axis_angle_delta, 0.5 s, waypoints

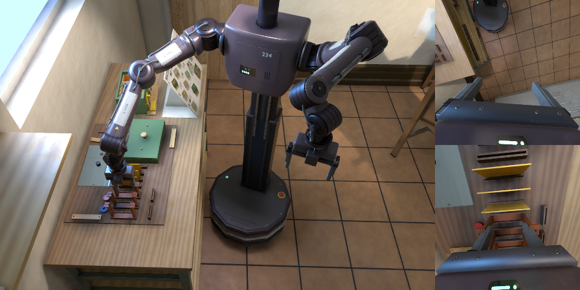R 570 -416 956, 0 0 -100, -35 94 0, 66. L 544 286 1406, 0 0 -100, 0 100 0, 110. Base. Camera 1208 276 2266, -59 -24 -77, -37 93 -1

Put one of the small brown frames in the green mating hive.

right position: -0.1 0.0 3.1; gripper: 7.0
left position: 0.0 0.0 0.0
base: 0.0 0.0 0.0
